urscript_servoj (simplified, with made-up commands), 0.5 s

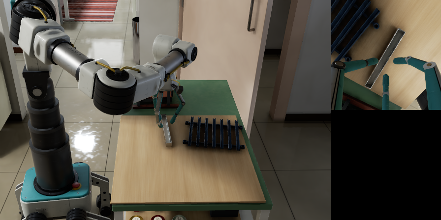R joints 77 56 -82 110 -101 88 57, 457 -199 61, 0 0 -100, -100 5 0, 41, tips 0 -27 199, 23 13 199, -23 13 199. Torso joints 310. Camera 264 -1343 840, 14 83 -53, 99 -16 2
servoj([1.3463, 0.9702, -1.4339, 1.9208, -1.7654, 1.5345, 0.9896])
rq_move(196)
set_thumb([0.000, -0.027, 0.199])
set_index([0.023, 0.013, 0.199])
set_middle([-0.023, 0.013, 0.199])
set_torso([0.310])

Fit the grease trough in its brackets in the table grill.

servoj([1.3128, 0.9647, -1.4456, 1.9041, -1.7990, 1.4941, 0.9826])
rq_move(195)
